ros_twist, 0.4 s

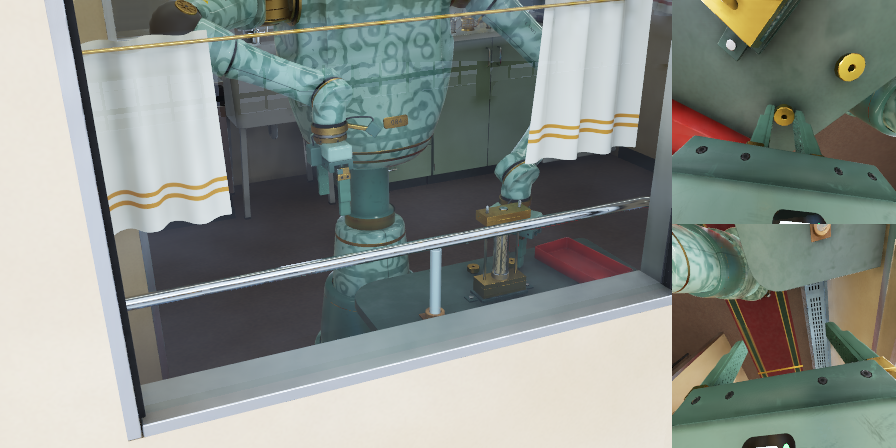R 290 -216 240, 0 1 -100, 100 -7 0, 110. L 312 199 18, 0 0 -100, -90 -44 0, 27. Base. Camera 1544 -743 778, -84 36 -40, 40 91 -4

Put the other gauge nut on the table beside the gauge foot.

right_twist: {linear: {x: 0.024, y: 0.075, z: -0.001}, angular: {x: 0.00, y: 0.00, z: 0.00}}
right_gripper: {position: 0.103}
left_twist: {linear: {x: 0.000, y: 0.000, z: 0.009}, angular: {x: 0.00, y: -0.01, z: 0.00}}
left_gripper: {position: 0.044}
cmd_vel: {linear: {x: 0.000, y: 0.000}, angular: {z: 0.000}}
